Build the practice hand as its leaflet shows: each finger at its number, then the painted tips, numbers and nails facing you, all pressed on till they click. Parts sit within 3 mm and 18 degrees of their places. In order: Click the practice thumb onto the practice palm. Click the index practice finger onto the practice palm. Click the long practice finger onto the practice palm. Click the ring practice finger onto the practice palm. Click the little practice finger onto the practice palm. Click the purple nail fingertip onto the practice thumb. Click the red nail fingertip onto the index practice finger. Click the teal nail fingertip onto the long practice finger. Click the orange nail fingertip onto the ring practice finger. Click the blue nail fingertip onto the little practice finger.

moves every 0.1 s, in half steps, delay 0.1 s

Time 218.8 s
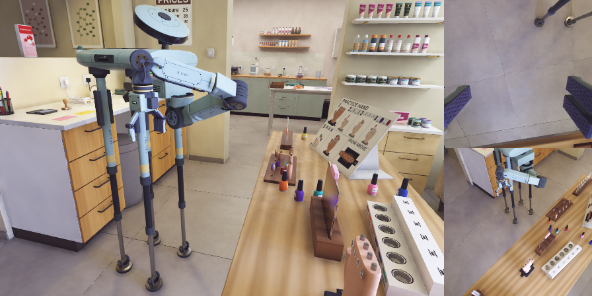C520 R437564460500600500546500589120e513533497

hold
R500494500
R500480500e500482500
R500464500e500464500
R500456500e500456500
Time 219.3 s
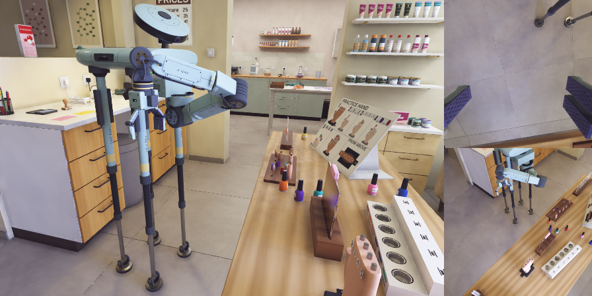C520 R437560460500600500546500589120e513530497

R500460500e500458500
R500472500e501468499
hold
R500498500
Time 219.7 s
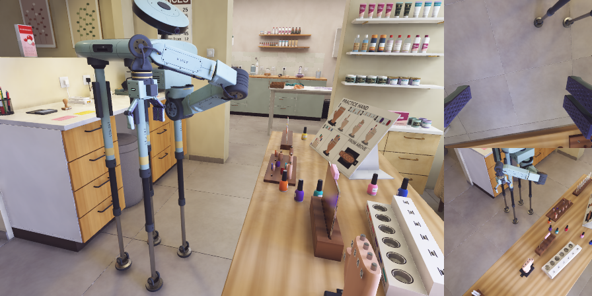C520 R437554461500600500546500589120e514523497

hold
hold
hold
hold
B502498500
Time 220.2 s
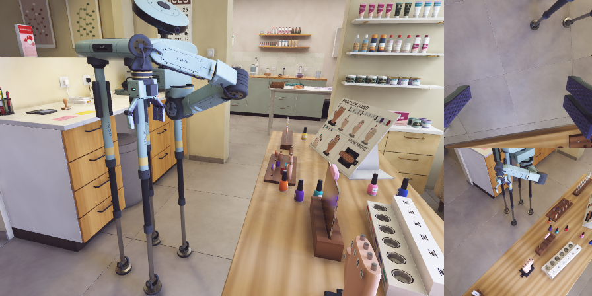C520 R437554461500600500546500589120e513523497

B504494500
B507489501
B509485501
B512482501
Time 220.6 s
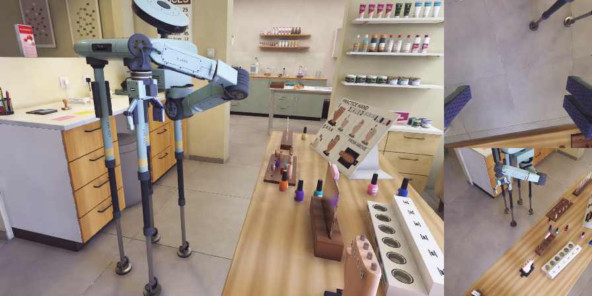C520 R437554456500600500546500589120e514523493

B515478501
B517474501
B520471501
B522468502
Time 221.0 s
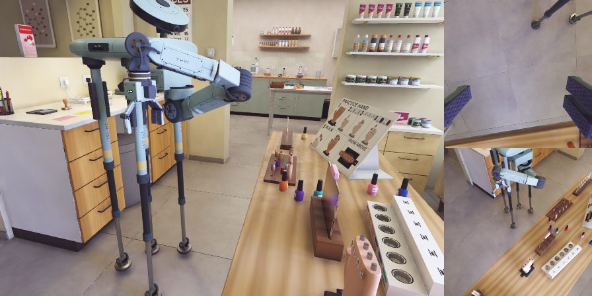C520 R439554443500600500546500589120e516523480

B523465502
B525463502
B526461502
B528458502
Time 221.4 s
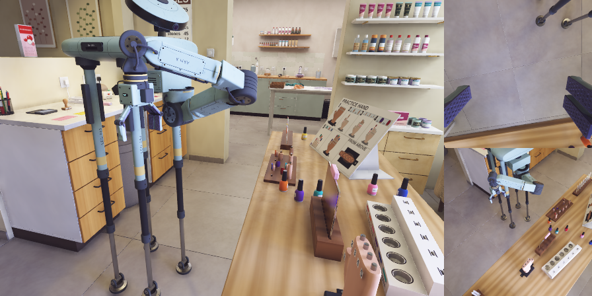C520 R442554425500600500545500589120e519523462

B529457502
B529457502
B530455503
B530455503
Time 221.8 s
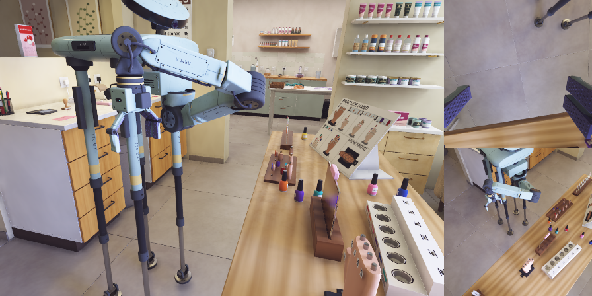C520 R446554403500600500544500590120e522523441

B530455502
B529456502
B529457502
B528458503
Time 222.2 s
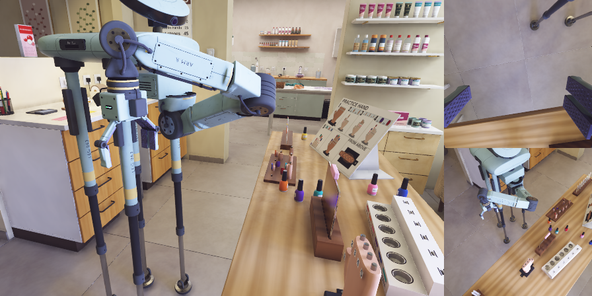C520 R449554380500600500544500590120e525523419

B528459502
B527460502
B524464502
B522466502
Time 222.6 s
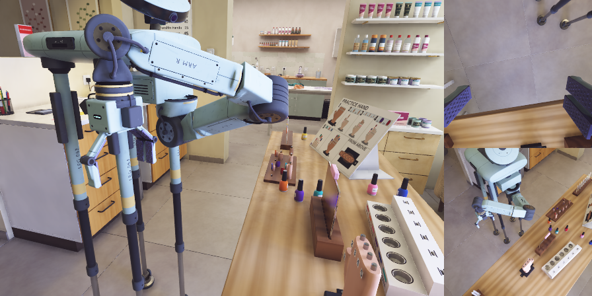C520 R453554360500600500543500590120e529523399

B520470502
B519472501
B516476501
B514479501
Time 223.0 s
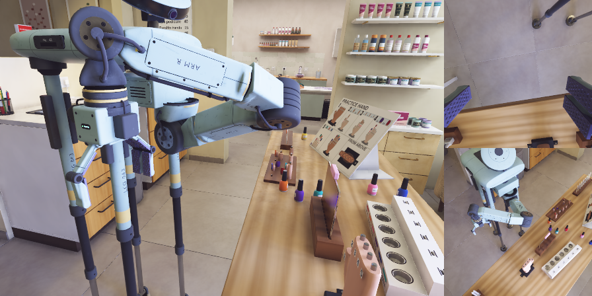C520 R456554346500600500543500590120e531523385

B511484501
B509487501
B506491501
B503495500
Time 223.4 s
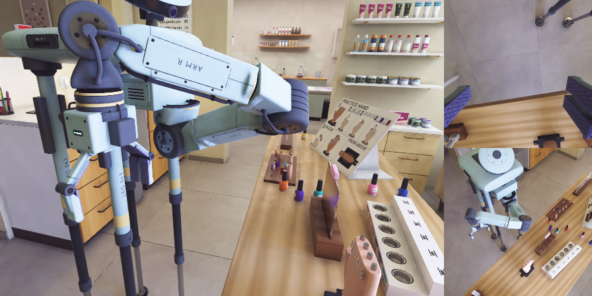C520 R457554339500600500542500591120e533523379

hold
hold
hold
hold
